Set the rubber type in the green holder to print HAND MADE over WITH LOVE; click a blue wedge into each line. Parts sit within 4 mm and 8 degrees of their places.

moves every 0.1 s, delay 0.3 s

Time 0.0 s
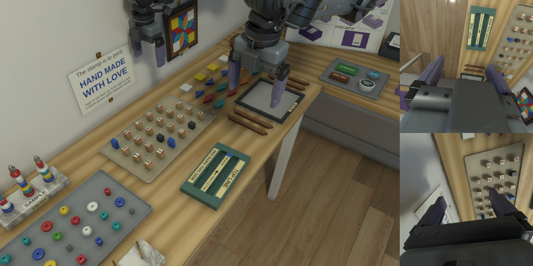C545 R458634468500600500579500439094e523582531 L529604383500600500421500561094e593573440

hold
B503501500
B512505500
B524510500
B535515500
B544519500
B551522501
B556523501
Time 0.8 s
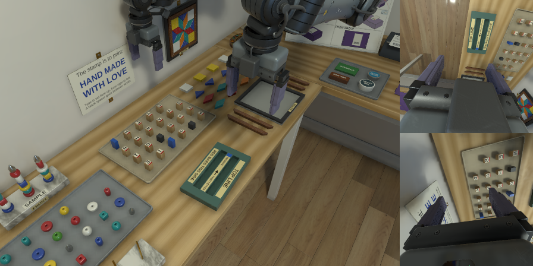C545 R456634461500600500579500439094e522582525 L527604376500600500421500561094e592573435

B558524500
B557524500
B553523500
B548520501
B540517500
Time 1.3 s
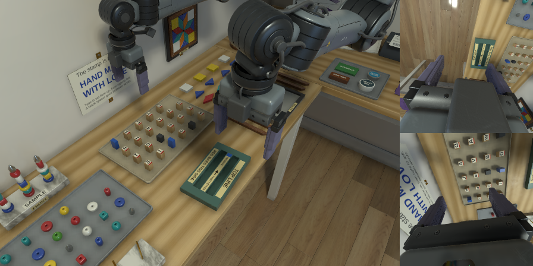C545 R448634430500600500579500439094e514582496 L519604344500600500421500561094e584573405

B531513500
B519509500
B508504500
hold
hold
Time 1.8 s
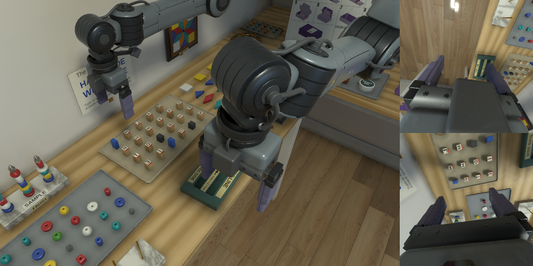C545 R442634406500600500579500439094e507582470 L513603320500600500420500561094e578573379

hold
hold
hold
R502506503500500500460 L506503503
R506515507500500500460 L513507506
R512528514500499500460 L525513511e513510520
